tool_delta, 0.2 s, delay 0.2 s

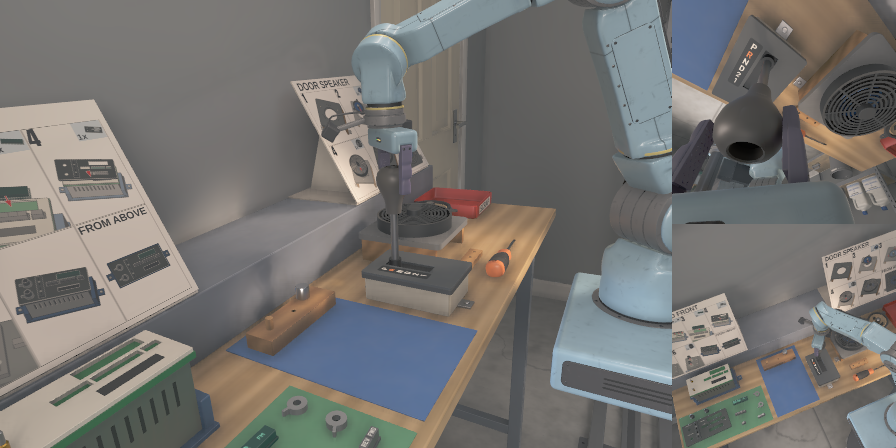R 74 179 773, -1 100 0, -31 0 95, 66. Base. Camera 379, -2 31 95, 100 7 0

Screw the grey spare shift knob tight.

R520497500501499421500 B500500500
